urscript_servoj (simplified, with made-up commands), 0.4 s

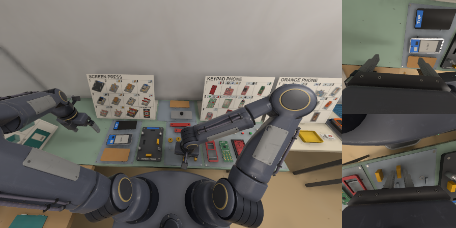R joints 11 44 57 137 -65 58 -75, 253 -64 33, 0 0 -100, 13 99 0, 24. L joints 18 6 -17 103 -17 61 -28, 335 456 143, 0 0 -100, 0 -100 0, 110. Torso joints 481. Base. Camera 48 4 664, 62 2 -79, 3 -100 0
right: servoj([0.1963, 0.7693, 0.9981, 2.3865, -1.1315, 1.0195, -1.3020])
right: rq_move(200)
left: servoj([0.3198, 0.1058, -0.2938, 1.7957, -0.2936, 1.0589, -0.4881])
left: rq_move(0)
set_torso([0.481])
set_base([0.000, 0.000, 0.0000])

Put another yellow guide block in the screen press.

right: servoj([0.1872, 0.7850, 0.9751, 2.3922, -1.1614, 1.0074, -1.2820])
right: rq_move(255)
set_base([0.000, 0.000, -0.0005])
